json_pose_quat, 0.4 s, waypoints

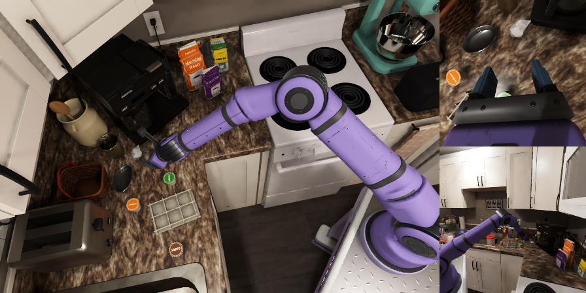R 1048 124 104, 66 15 -74, 23 -97 0, 66. Camera 523 328 950, 35 -37 -86, -82 -57 -8
{"arm": {"position": [1.048, 0.124, 0.104], "rotation": [0.039, -0.926, -0.107, -0.360], "gripper": 0.066}}

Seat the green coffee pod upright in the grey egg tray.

{"arm": {"position": [0.981, 0.147, 0.082], "rotation": [0.047, -0.925, -0.130, -0.355]}}
